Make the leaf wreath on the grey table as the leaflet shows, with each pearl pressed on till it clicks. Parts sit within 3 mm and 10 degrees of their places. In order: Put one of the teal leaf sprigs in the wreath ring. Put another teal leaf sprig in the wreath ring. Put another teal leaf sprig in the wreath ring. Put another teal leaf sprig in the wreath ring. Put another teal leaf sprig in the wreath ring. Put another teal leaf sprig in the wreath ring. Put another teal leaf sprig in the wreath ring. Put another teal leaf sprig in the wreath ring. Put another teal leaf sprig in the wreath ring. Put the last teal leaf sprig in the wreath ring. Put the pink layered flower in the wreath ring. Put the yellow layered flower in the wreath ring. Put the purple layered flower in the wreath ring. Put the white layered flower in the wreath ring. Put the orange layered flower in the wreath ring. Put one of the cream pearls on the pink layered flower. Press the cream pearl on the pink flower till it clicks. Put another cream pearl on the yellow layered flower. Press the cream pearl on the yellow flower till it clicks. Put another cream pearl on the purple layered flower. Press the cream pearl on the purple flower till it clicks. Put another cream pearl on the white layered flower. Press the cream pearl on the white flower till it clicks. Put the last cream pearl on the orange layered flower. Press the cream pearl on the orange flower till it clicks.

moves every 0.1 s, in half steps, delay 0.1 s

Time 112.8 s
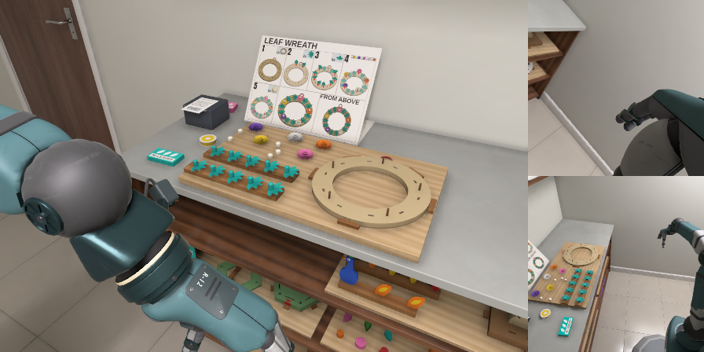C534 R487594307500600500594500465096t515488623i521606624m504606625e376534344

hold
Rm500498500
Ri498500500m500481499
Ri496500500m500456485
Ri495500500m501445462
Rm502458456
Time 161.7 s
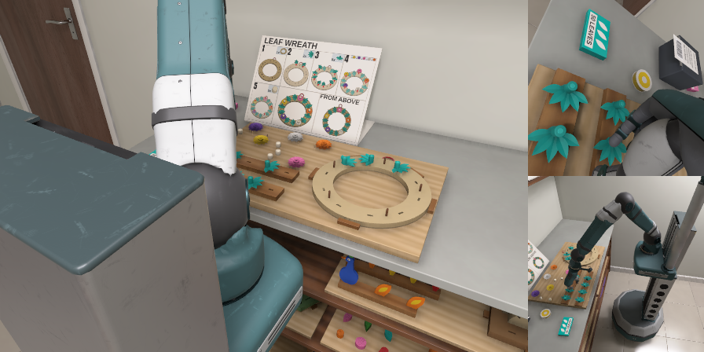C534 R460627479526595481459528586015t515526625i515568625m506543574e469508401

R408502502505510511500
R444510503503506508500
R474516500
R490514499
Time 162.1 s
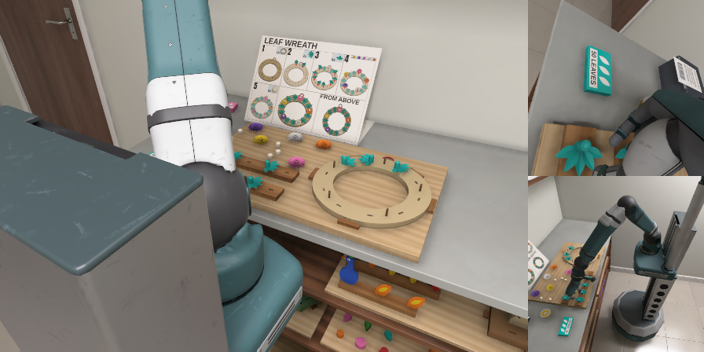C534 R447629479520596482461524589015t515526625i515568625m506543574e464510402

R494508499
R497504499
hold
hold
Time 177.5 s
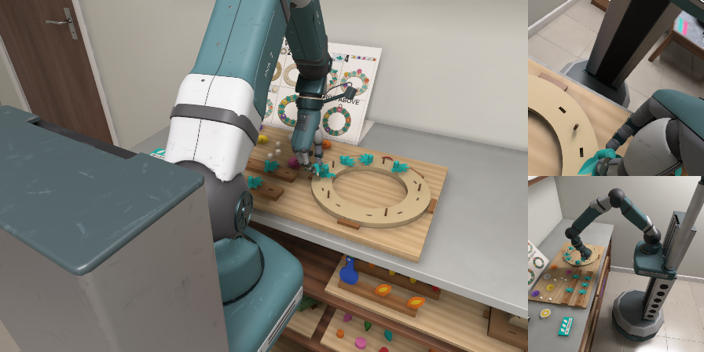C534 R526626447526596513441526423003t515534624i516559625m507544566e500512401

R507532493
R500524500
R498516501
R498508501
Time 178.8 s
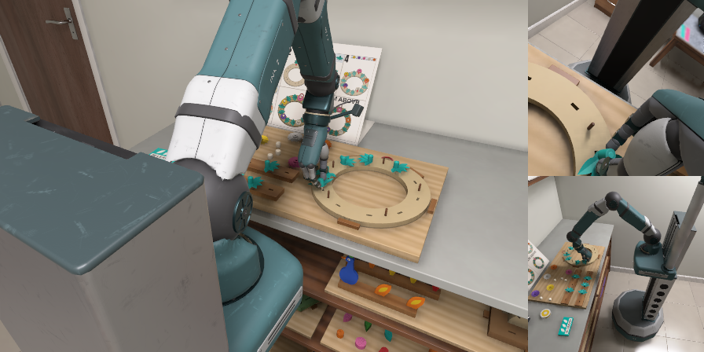C534 R527634446526596512440526424003t515534624i516559625m507544566e502516404

R509502496500502500500
R508502497500502500500
hold
hold
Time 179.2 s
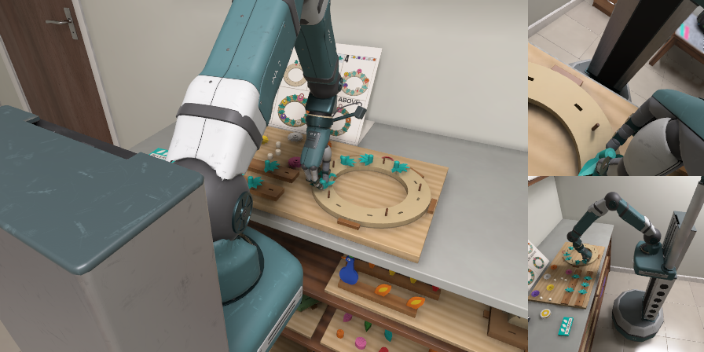C534 R528635445526596512439526425002t515534624i516559625m507544566e503517404

R500500500
hold
hold
Rt501505499i501495499m500501499
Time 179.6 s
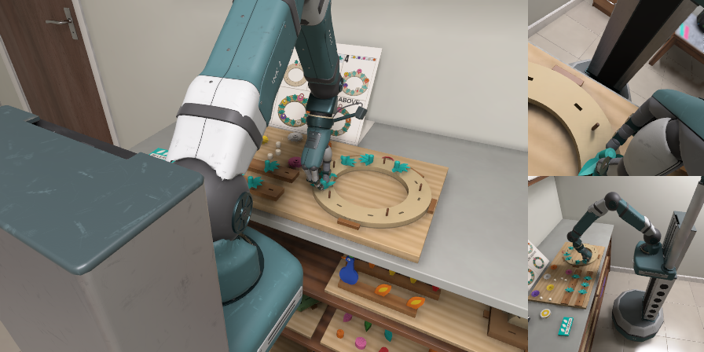C534 R528635445526596512439526425002t515534624i516559625m507544566e503517404

R498500501t500502500i500498500m500500499
Rt500499500i500501500m500499500
R498502501t500496500i500503500m500499501
Rt500495500i500505500
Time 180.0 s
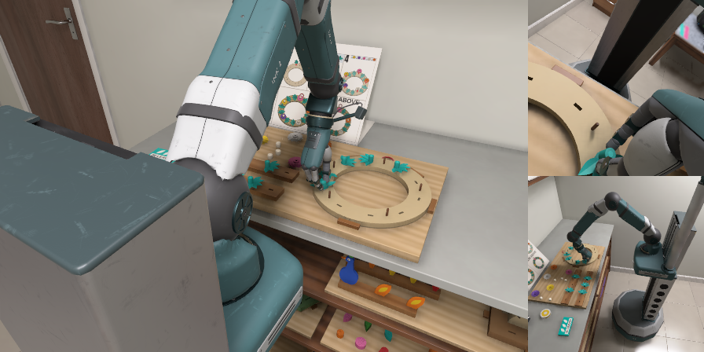C534 R528635445526596512439526425005t515532625i516561626m507543565e503517404

R498498501t500492500i500508500m500499503
R500488500t500495500i499506500m500498504
R499476498i499503500m499500506
R496466501501504497500m499501505
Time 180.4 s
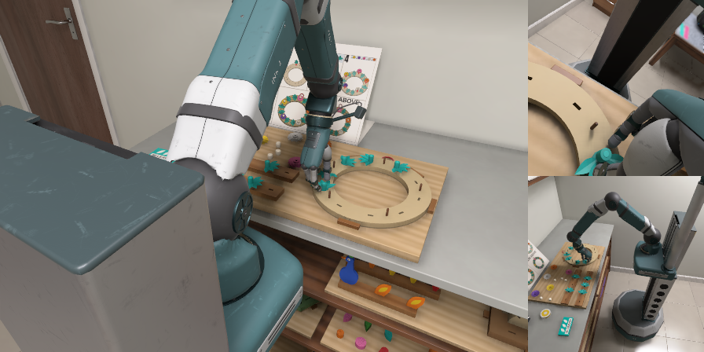C534 R528634445526596512439526425014t515526625i515568626m507542569e502516403

R489460502502512492500
R479472504505526485500
R467488507508542476500m500501502
R457500511510558472500
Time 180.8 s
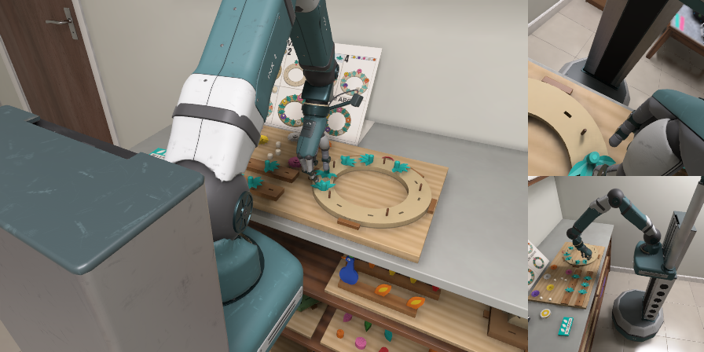C534 R525627446536593510432533435015t515526625i515569626m506543573e498510400

R451502513515568471500
R451502513519572474500
R454502513521576477500
R457502514521578481500
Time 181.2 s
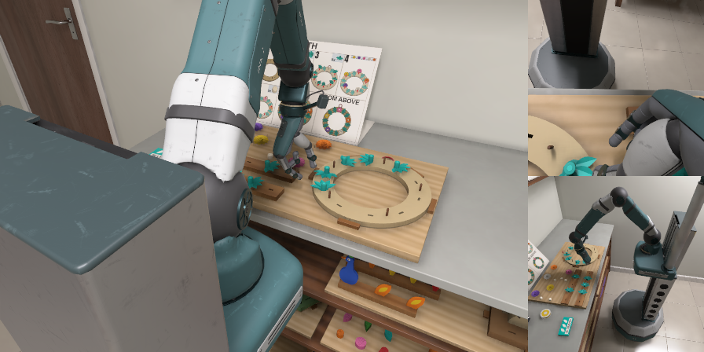C534 R515627448556583497419554478015t515526625i515569626m506544574e491507399

R457500514523580488500
R457500514525580491500
R459498514526582495500
R459498514526584500500
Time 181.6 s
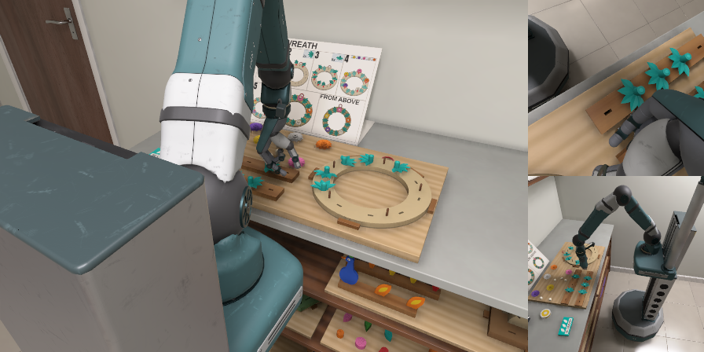C534 R505627451555580477428560535015t515526625i515569626m506544574e486504396

R458498513527584504500
R459498510527584509500
R459496510528584513500
R459498510528582518500
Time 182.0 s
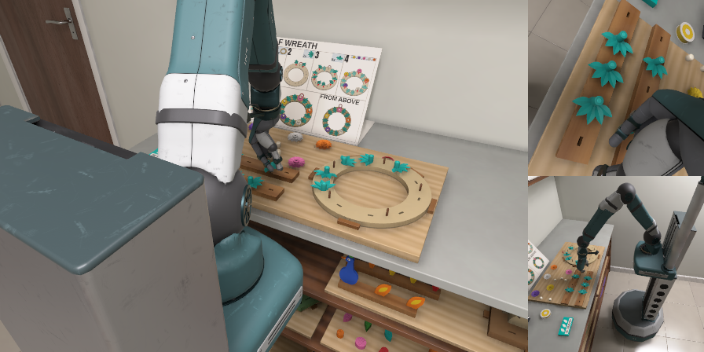C534 R496627453532588465463546581015t515526625i515569626m506544574e484500392

R462498508527578520500
R469498504523564521500
R475500502518548517500
R484510501511528510500
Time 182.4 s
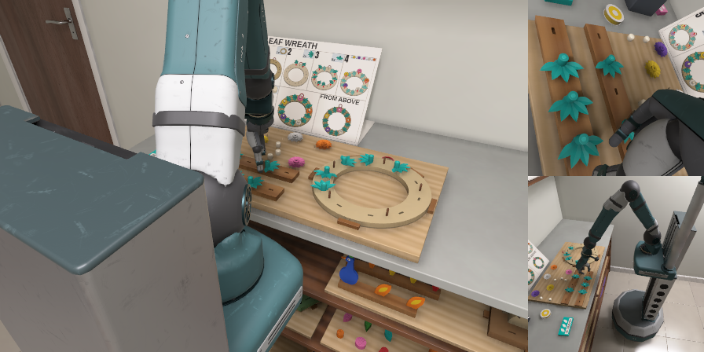C534 R487627455501597474507526596015t515526625i515569626m506544574e482498389

R493516500505512504500
R498514501
R500510500
R500504500500500500500
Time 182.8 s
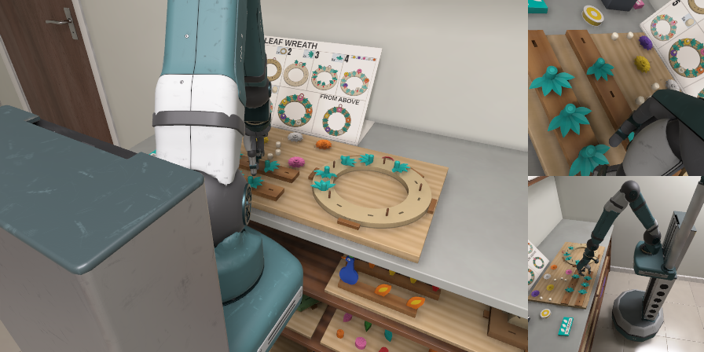C534 R486630455497597476512524596015t515526625i515569626m506544574e482499390

hold
R500500500
hold
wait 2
R494502502500498500500
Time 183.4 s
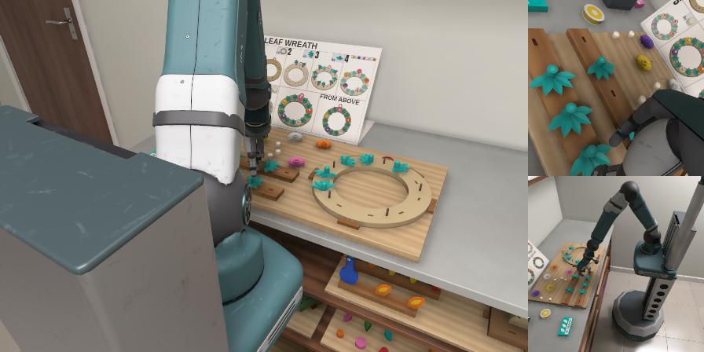C534 R486630455497597476512524596015t515526625i515569626m506544574e482499391

R487506502
R484510501500496500500
R488512500
R493514500
